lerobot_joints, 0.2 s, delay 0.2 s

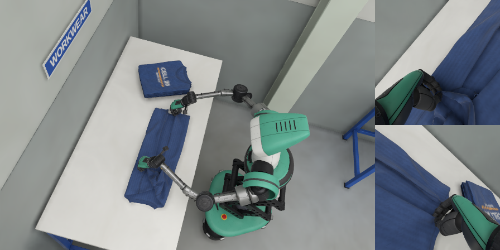R joints 77 51 -65 88 59 -72 35, 623 -260 853, -14 0 -99, 99 -1 -14, 0, tips 12 47 120, 21 56 125, 4 59 125, -13 56 123, -30 57 110. L joints 76 26 -51 64 53 -74 10, 690 166 857, -13 4 -99, -95 29 14, 0, tips 16 -45 121, 21 -60 125, 4 -59 124, -13 -59 123, -29 -60 110. Torso joints 192. Base. Camera 477 905 2623, 3 -53 -85, -96 -24 12
{"right_j1.pos": 77.5, "right_j2.pos": 50.7, "right_j3.pos": -64.8, "right_j4.pos": 88.0, "right_j5.pos": 58.7, "right_j6.pos": -72.0, "right_j7.pos": 35.3, "right_grip.pos": 0, "right_thumb_x.pos": 11.9, "right_thumb_y.pos": 46.6, "right_thumb_z.pos": 120.2, "right_index_x.pos": 21.4, "right_index_y.pos": 55.8, "right_index_z.pos": 124.9, "right_middle_x.pos": 3.9, "right_middle_y.pos": 59.3, "right_middle_z.pos": 125.3, "right_ring_x.pos": -13.2, "right_ring_y.pos": 56.4, "right_ring_z.pos": 122.6, "right_little_x.pos": -29.8, "right_little_y.pos": 56.6, "right_little_z.pos": 110.3, "left_j1.pos": 76.4, "left_j2.pos": 25.6, "left_j3.pos": -51.4, "left_j4.pos": 63.6, "left_j5.pos": 52.8, "left_j6.pos": -73.9, "left_j7.pos": 9.8, "left_grip.pos": 0, "left_thumb_x.pos": 16.1, "left_thumb_y.pos": -44.6, "left_thumb_z.pos": 121.0, "left_index_x.pos": 20.9, "left_index_y.pos": -59.5, "left_index_z.pos": 125.1, "left_middle_x.pos": 4.3, "left_middle_y.pos": -59.0, "left_middle_z.pos": 124.5, "left_ring_x.pos": -13.0, "left_ring_y.pos": -58.7, "left_ring_z.pos": 122.7, "left_little_x.pos": -28.8, "left_little_y.pos": -59.9, "left_little_z.pos": 110.0, "t1.pos": 192.0, "forward.pos": 0.0, "left.pos": 0.0, "turn_left.pos": 0.0}

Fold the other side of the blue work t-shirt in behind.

{"right_j1.pos": 77.9, "right_j2.pos": 49.8, "right_j3.pos": -64.8, "right_j4.pos": 86.7, "right_j5.pos": 58.7, "right_j6.pos": -72.0, "right_j7.pos": 34.8, "right_grip.pos": 43, "right_thumb_x.pos": 15.2, "right_thumb_y.pos": 19.1, "right_thumb_z.pos": 124.3, "right_index_x.pos": 20.8, "right_index_y.pos": 74.9, "right_index_z.pos": 125.4, "right_middle_x.pos": 4.0, "right_middle_y.pos": 74.7, "right_middle_z.pos": 125.0, "right_ring_x.pos": -12.8, "right_ring_y.pos": 74.6, "right_ring_z.pos": 122.0, "right_little_x.pos": -27.8, "right_little_y.pos": 76.9, "right_little_z.pos": 108.9, "left_j1.pos": 77.1, "left_j2.pos": 24.7, "left_j3.pos": -51.4, "left_j4.pos": 61.8, "left_j5.pos": 52.9, "left_j6.pos": -73.5, "left_j7.pos": 8.9, "left_grip.pos": 43, "left_thumb_x.pos": 15.4, "left_thumb_y.pos": -18.9, "left_thumb_z.pos": 124.1, "left_index_x.pos": 21.0, "left_index_y.pos": -75.0, "left_index_z.pos": 124.9, "left_middle_x.pos": 4.0, "left_middle_y.pos": -74.5, "left_middle_z.pos": 124.7, "left_ring_x.pos": -12.7, "left_ring_y.pos": -74.0, "left_ring_z.pos": 121.7, "left_little_x.pos": -27.4, "left_little_y.pos": -76.5, "left_little_z.pos": 108.9, "t1.pos": 192.0, "forward.pos": -0.1, "left.pos": 0.0, "turn_left.pos": 0.0}
